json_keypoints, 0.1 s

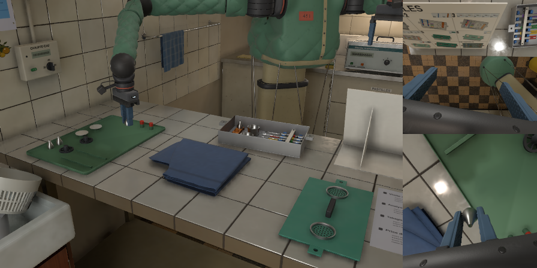R 456 -878 114, 0 -1 -100, -86 -50 0, 25. L 657 4 397, 0 0 -100, -81 -59 0, 110. Base. Camera 1707 -850 589, -90 18 -40, 20 98 0
{"right": {"points": [455.5, -876.5, 233.8, 475.3, -866.5, 113.8, 436.6, -889.0, 113.8]}, "left": {"points": [656.7, 3.7, 517.3, 604.1, -34.6, 397.3, 708.9, 42.3, 397.3]}, "base": [0.0, 0.0, 0.000]}

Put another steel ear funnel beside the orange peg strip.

{"right": {"points": [448.7, -811.1, 229.9, 457.2, -805.6, 109.9, 440.6, -816.7, 109.9]}, "left": {"points": [656.8, 3.5, 517.3, 604.2, -34.7, 397.3, 709.0, 42.3, 397.3]}}
